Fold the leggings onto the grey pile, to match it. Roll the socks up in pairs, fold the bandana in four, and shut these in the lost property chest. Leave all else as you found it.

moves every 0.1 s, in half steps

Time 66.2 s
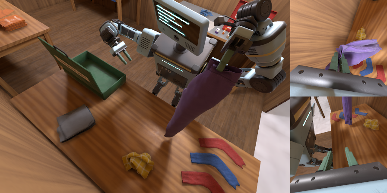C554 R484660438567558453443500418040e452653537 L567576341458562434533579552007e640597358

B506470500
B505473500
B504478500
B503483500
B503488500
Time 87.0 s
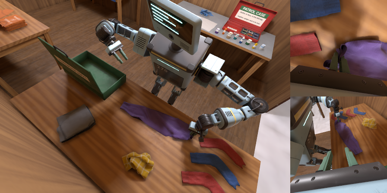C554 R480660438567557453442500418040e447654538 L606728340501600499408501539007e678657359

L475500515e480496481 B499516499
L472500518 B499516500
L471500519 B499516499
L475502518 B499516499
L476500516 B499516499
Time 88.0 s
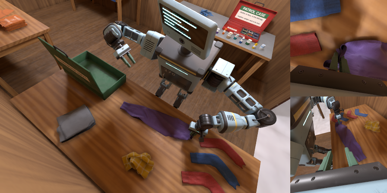C554 R493660431567558453442500419040e461653530 L606728340501600500408501539007e681658342

L488500507 B500508500
L490500507 B500506500
L493500504 B500505500
L496500502
L499500501
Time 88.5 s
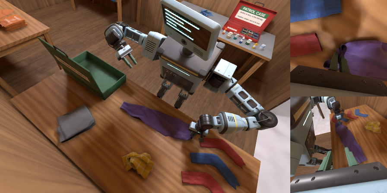C554 R495660429567558453442500418040e464653529 L606729339500600500408501539007e681658339

hold
hold
hold
hold
hold
hold
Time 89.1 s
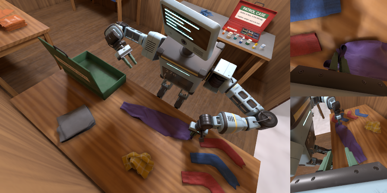C554 R495660429567558453442500418040e464653529 L606729340500600500408501539007e681658339

R497502500501502499500
R496504502
R494504500503504500500
R492506500504506498500
R492508500506508497500
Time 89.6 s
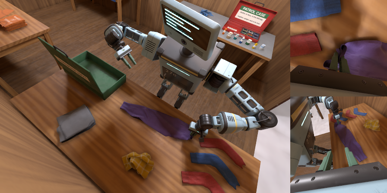C554 R493662429566558452439503421040e464654529 L606729340500600500408501539007e681658339

R489510500506508497500
R487510502507508496500e503512503
R487510502507510496500e503516503 Le499506501
R486512500508512494500e504518504
R484512499508512494500e504512507
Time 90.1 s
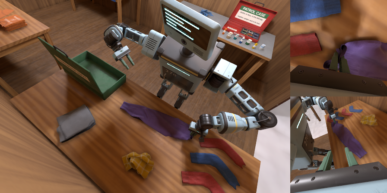C554 R490665430564558449432511427040e465657530 L606729340500600500408501539007e681659339

R483520501510512493500e504516504
R483518501510514493500e504518501
R484518499510514493500e504520504
R484520499511514491500e503520500
R486524498512514490500e503524503
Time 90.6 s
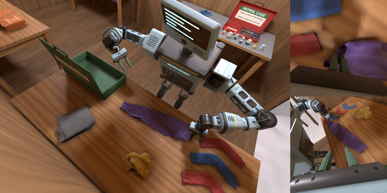C554 R486670430561559447425523438040e466661531 L606729340500600500408501539007e681659339

R486524498511514488500e503528497
R487524496511514488500e503526497
R488526492512514490500e500526494
R490528490514514488500e498528490
R493528488514514485500e498530487
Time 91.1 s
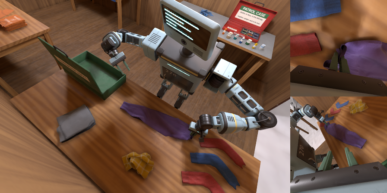C554 R482677428561558446421538452040e466669529 L606729340500600500408501539007e681659339

R495530487514512485500e498530487
R498532485515512487500e497532483
R501530482515510487500e494532478
R504530479515510487500e493530475
R506530476517508488500e490528469
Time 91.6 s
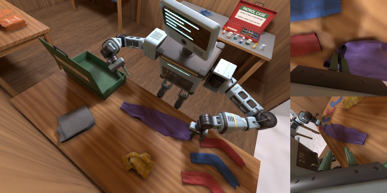C554 R482685423563558448422554467040e465677524 L606729340500600500408501539007e681659339

R509530473517508491500e489526468
R513530471517506491500e489524465
R516530471518506489500e489522462
R517528470518504492500e487518458
R520528467520504494500e484516455
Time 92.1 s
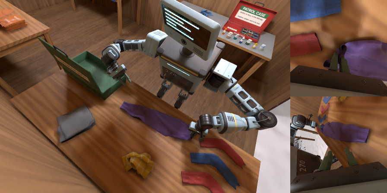C554 R486693415565561454426564480040e462683514 L606729340501600500408501539007e681659339

R521526465520504497500e484512452
R523526467520502497500e484508452
R522524468520502499500e483502451
R523524470520502502500e483498451
R522524471520502505500e483492451
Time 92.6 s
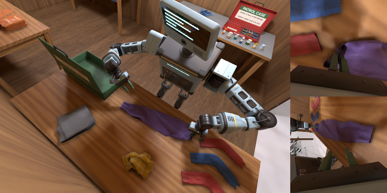C554 R492700407564568465426567495040e458685501 L606729340501600500408501539007e681659339

R520522472520502508500e484488450
R519522474522504509500e484484450
R516522474520504511500e486480451
R512522478519504512500e487478452
R509520481519504515500e487474455
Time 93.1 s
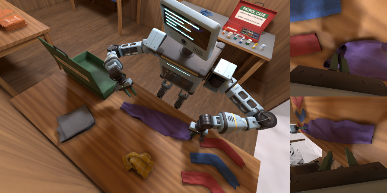C554 R497706400556580477420559510040e454680488 L606729340501600500408501539007e681659339

R505520483518504516500e487472455
R501516484518504516500e489470459
R498516487516506518500e492468462
R494516489515508519500e492464465
R490516490515508519500e493464466
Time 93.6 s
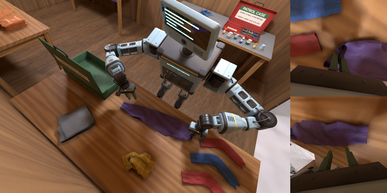C554 R496711396541590488412543522040e451672477 L606729340501600500408501539007e681659339

R486512492513508521500e493464472
R483510492511508521500e495464473
R480512495511508521500e496464475
R479508496509508520500e498466479
R477504498508508518500e498466485
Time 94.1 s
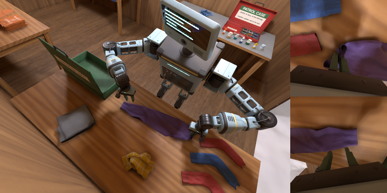C554 R491713395523597494408523532040e450662469 L606729340500600500408501539007e681659339

R476504499508508518500e499468483
R474502498506508517500e501470484
R477502498505508515500e501472487
R479502499505508515500e501474487
R480500501505506513500e501478490
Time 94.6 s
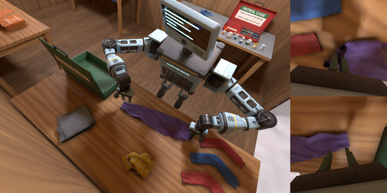C554 R485714394508600498409508540040e450655466 L606729340501600500408501539007e681659339

R482498499503506511500e501482493
R484498499502504510500e500484497
R489500500502504507500e500488497
R492500500502502504500e501490496
R494500500502502504500
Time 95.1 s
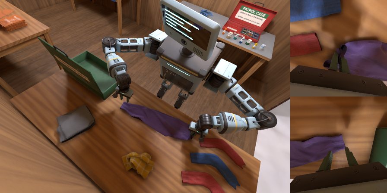C554 R481714394501600500410501543040e451651464 L606728340500600500408501539007e681659339

hold
hold
hold
hold
R496520504497498494504
R493538510495498490508
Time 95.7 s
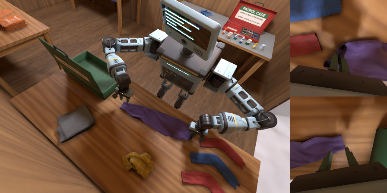C554 R481716395502600499410503543047e450651465 L606729340500600500408501539007e681659339

R491546513494498489500
R492542509494496489504
R496538507494496489500
R499532504495498490500
R499528501497498494500
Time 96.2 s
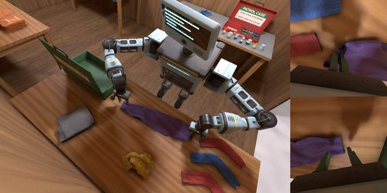C554 R479727397512599495409513540052e450658472 L606729340500600500408501539007e681659339

R500526500
R501524499
R500520500
R500516500e500500497
R500514500
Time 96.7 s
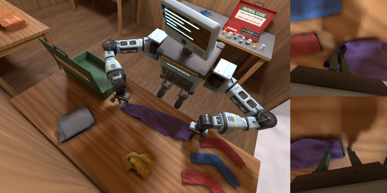C554 R480732397512599494409513540052e450660471 L606729340500600500408501539007e681659339

hold
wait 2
R500500500
R500502500
R500506500
R501506499
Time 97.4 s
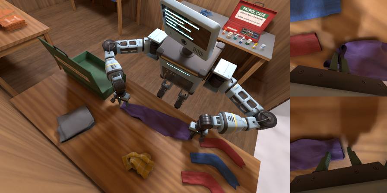C554 R479734397512599494409513540052e450660471 L606729340500600500408501539007e681659339

R501504499
R500504500
R501506501
R501506501
R501506499
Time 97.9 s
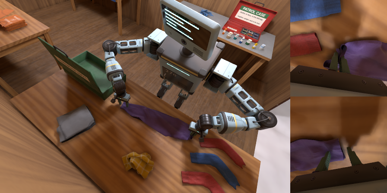C554 R480735397512599494409513540052e450661471 L606729340500600500408501539007e681659339

hold
R501506499
hold
hold
R500504500500500497500
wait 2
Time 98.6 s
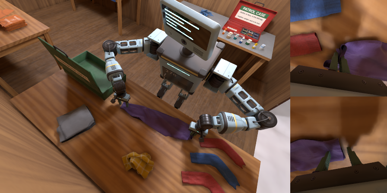C554 R480735397512599495409513540052e450661470 L606729340500600500408501539007e681659339

R501506499499500499496
R503504497
R506504497497500497493
hold
R507504498498500496496
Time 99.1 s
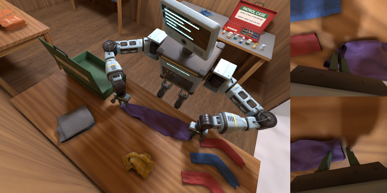C554 R480735397512599494409514540045e450661471 L606729340500600500408501539007e681659339

R508504497498500496500
R508504497497500494495
R508502497497500494500
R506502497498500493496
R507502496498500493500
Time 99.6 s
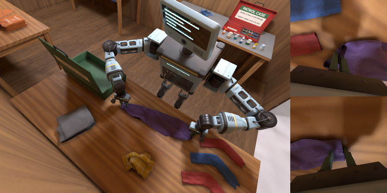C554 R481735396516598493410518540034e450662471 L606729340500600500408501539007e681659339

R506504497496500493495
R506504497496500493500
R504502498496500493496
R507504498497500492500
R506502497495500490496
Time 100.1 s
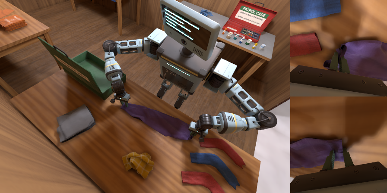C554 R482735396521597490411524540026e450663473 L606729340500600500408501539007e681659339

R508502497494500489500
R506502497494500489496
R506502497495500487500
R504502496495500490495
R504502496497500494500
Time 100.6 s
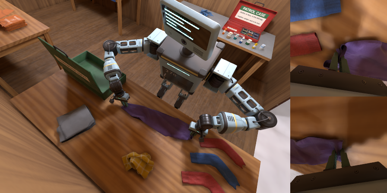C554 R484735395531594487414533538014e450664475 L606729340500600500408501539007e681659339

R504500496497500497493
R504502496499500499493
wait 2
R500502500
hold
R501504501
hold
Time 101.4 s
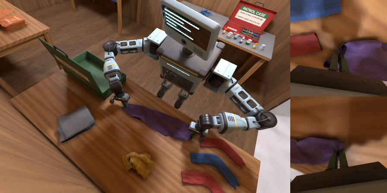C554 R484735395532594485414535538007e450665475 L606729340500600500408501539007e681659339

hold
hold
hold
hold
hold
hold
R503504500
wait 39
R503484500503500503500 L501502499502500504500
R504464498503500506500 L501502499505500510500
R508450494503500508500 L501502499505500513500
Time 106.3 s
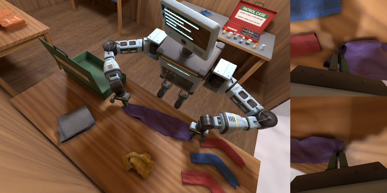C554 R485731395530595487413532538007e450663474 L606729340497600501408497539007e683659340

R513452495505502510500 L504502498505502513500
R518452492505502510500 L501502499506502511500
R521454489503500508500 L501502499506500511500
R526458486504500507500 L501504499505500513500
R531460485506500508500 L503504500506502514500
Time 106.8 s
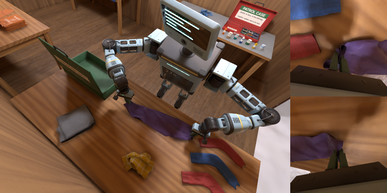C554 R490719392522597490412524540007e450658469 L607729339486599506409485539007e689658344

R535462483506500508500e507474454 L503502500507502512500
R536464482503502508500e508472456 L501502499506500511500
R539468479503502508500e510474454 L501502499505500513500
R542470479504500507500 L501502501505502513500
R546474477506500508500 L501502501506502511500
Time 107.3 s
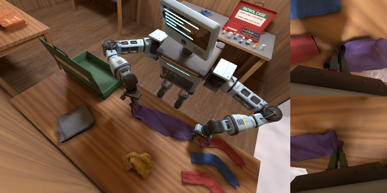C554 R500709387514599494410515542007e453651456 L607730339475596511412472539007e694657349

R547478476505500510500 L500500500506500511500
R549482474503500508500 L500500500505500513500
R551484474503500508500 L500500500505502513500
R551488474504502507500 L500500500507502512500
R553492473504502507500e539484435 L499500499507500512500
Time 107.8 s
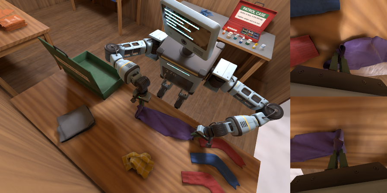C554 R512705381506600497410507542007e460647440 L607730339466593516416462539007e697657352

R553496473503500508500e542480438 L499500501505500513500
R554500474503500508500 L499498501503500511500
R553504473503500508500 L499498501503500508500
R551510474503500508500
R549512474503500508500
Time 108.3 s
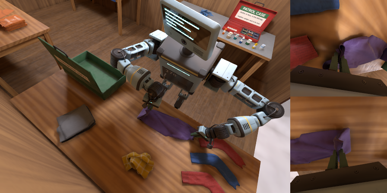C554 R528705373498600501410498543007e472644424 L607730339457588520420453537007e698656354

R546514477504502507500
R529510486
R510504495500500503500
hold
hold
